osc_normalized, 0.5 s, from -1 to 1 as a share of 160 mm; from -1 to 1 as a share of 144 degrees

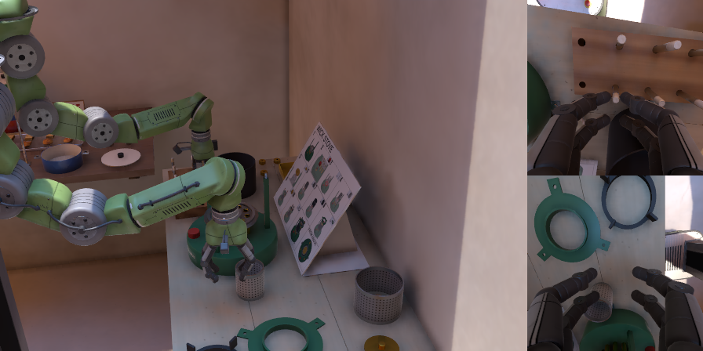R 542 -222 158, 0 -1 -100, -99 13 0, 46, tips 18 -31 147, 18 31 147, -18 31 146, -18 -31 146. L 525 359 86, 0 1 -100, -12 99 1, 12, tips 18 14 146, 18 -14 147, -18 -14 146, -18 14 146. Base. Camera 458 -1354 1034, 13 87 -48, 99 -16 -2

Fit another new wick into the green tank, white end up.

[0.000, 0.000, 0.000, 0.000, 0.000, 0.000, 0.27, 0.000, 0.000, 0.000, 0.000, 0.000, 0.000, 0.000, 0.000, 0.000, 0.000, 0.000, 0.000, 0.000, 0.003, -0.006, 0.000, 0.000, 0.000, 1.00, 0.000, -0.061, -0.024, 0.000, 0.093, -0.042, 0.000, 0.086, -0.039, 0.000, -0.093, -0.039, 0.000, 0.000, 0.000]
